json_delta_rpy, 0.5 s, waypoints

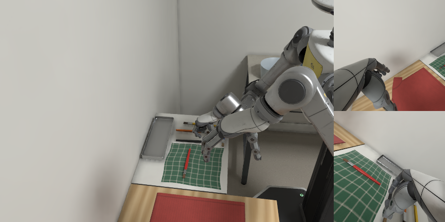R 527 -20 844, 1 1 -100, 100 -7 1, 9, tips 17 32 122, 19 69 123, 7 47 79, -11 44 71. L 444 540 1287, 0 0 -100, -100 0 0, 104, tips 9 10 133, 25 -112 135, 7 -113 135, -11 -113 131. Base. Camera 505 1108 1828, 14 -80 -59, -99 -13 -5

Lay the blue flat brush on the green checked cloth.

{"right": {"position": {"x": -65.5, "y": -109.3, "z": -2.3}, "rotation": {"roll": -0.1, "pitch": 0.6, "yaw": -0.6}, "grip": 0.08, "thumb": {"thumb_x": 0.1, "thumb_y": -0.5, "thumb_z": 0.0}, "index": {"index_x": 0.0, "index_y": 0.5, "index_z": 0.2}, "middle": {"middle_x": 0.0, "middle_y": 0.0, "middle_z": 0.2}, "ring": {"ring_x": 0.0, "ring_y": 0.0, "ring_z": 0.1}}, "left": {"position": {"x": 0.2, "y": 0.4, "z": -0.1}, "rotation": {"roll": 0.1, "pitch": -0.1, "yaw": 0.0}}, "base": {"forward": 0.0, "left": 0.1, "turn_left": 0.0}}
